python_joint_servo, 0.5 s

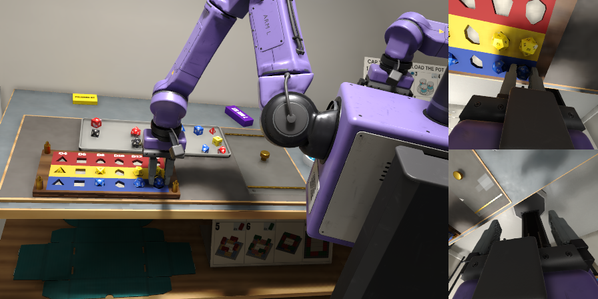R joints 120 19 86 108 86 105 -126, 358 20 1114, 0 0 -100, 0 -100 0, 94. L joints 151 17 -57 137 56 -24 -79, 202 492 897, 0 0 -100, 35 -94 0, 27. Torso joints 769. Base. Camera -661 319 1519, 86 3 -50, 15 -97 19
right.servo_j([2.101, 0.337, 1.495, 1.892, 1.501, 1.833, -2.198])
right.gripper.move(0.094)
left.servo_j([2.639, 0.301, -0.995, 2.384, 0.974, -0.411, -1.373])
left.gripper.move(0.027)
torso.move(0.769)
base.move(0.000, 0.000, 0.000)

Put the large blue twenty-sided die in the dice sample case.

left.servo_j([2.637, 0.330, -0.985, 2.376, 0.974, -0.382, -1.392])
left.gripper.move(0.022)
